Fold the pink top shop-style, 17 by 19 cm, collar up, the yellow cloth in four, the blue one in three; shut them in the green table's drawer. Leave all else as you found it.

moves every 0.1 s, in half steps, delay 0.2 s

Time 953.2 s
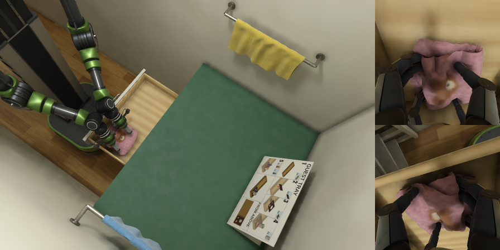C570 R421863343504600495430506571071t500455645i512543647m488543647e329775377 L434863368504600498580496441063t500541645i512462647m488461647e391774454

hold
Ri500498500
Rt500501500
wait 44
R498494501 L499496503
R498488501 L499490503
R498476501 L499478503
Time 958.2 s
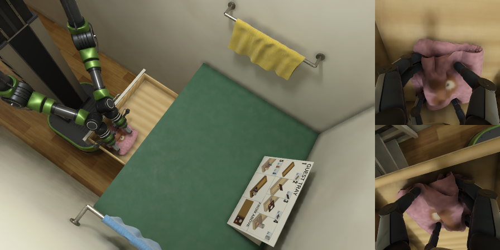C570 R421863343504600495430506571065t500457645i512539647m488539647e329775377 L434863368504600498580496441063t500541645i512462647m488461647e391774455

R501464502 L498466501
R501452502 L498454501
R501442502 L498446501
R499440503503496501500t500495500i500508500m500507500 L500442500t500507501i500492500m500492500
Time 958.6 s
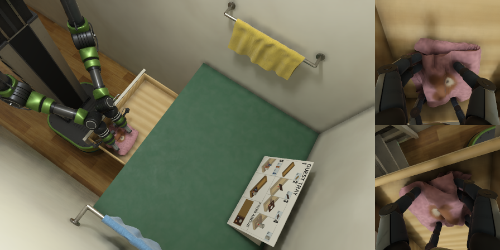C570 R421859343504600495430506571064t500458645i512539647m488539647e328775377 L434859368503600498580496441062t500540645i512462647m488462647e391774456

R499440503503492501500 L503440501t500516501i500484500m500484500
R499442503503484501500 L506440504500498500500t500518500i500482500m500481500
R501442502501480502500 L511440506
R501448502499480503500t500499500i500501500 L514446507
